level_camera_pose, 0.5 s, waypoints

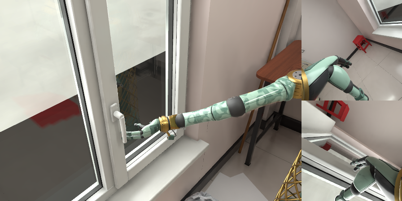R -99 668 783, -90 20 40, -44 -22 -87, 81, tips 13 -10 103, 24 87 105, 1 82 107. L 422 499 453, 0 100 0, 68 0 73, 81, tips 13 10 103, 18 -89 104, 3 -89 105. Camera 1474, -2 56 83, 100 3 0
R475667446410520540456478413081t500500500i500500500m500500500 L606625363500600500568500573081t500500500i500500500m500500500

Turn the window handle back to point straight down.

R479667444410520539457481412080i494516492m516527490 L605625362500600500568500574081
